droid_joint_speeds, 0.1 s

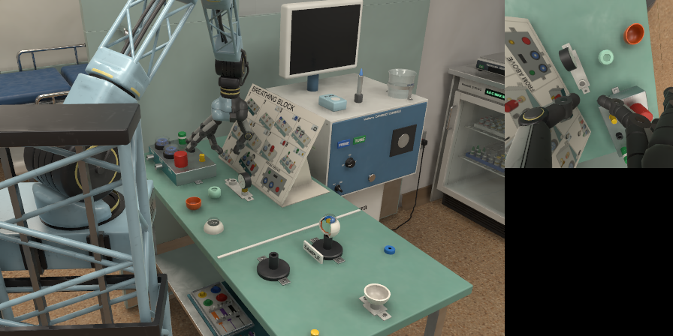R joints 41 42 20 101 -16 41 -106, 668 -281 141, 0 5 -100, -5 100 5, 31, tips 0 -28 175, 30 124 157, 0 26 178, -30 125 157. Torso joints 618. Base. Camera -779 -287 790, 89 -4 -45, -5 -100 0

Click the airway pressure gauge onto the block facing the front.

[0.37, 0.03, 0.21, 0.14, -0.33, -0.01, -1.03, 0.80, 0.000, 0.000, 0.000, 0.000, 0.000, 0.000, 0.000, 0.000, 0.000, 0.000, 0.000, 0.000, 0.000, 0.000, 0.000, 0.00]
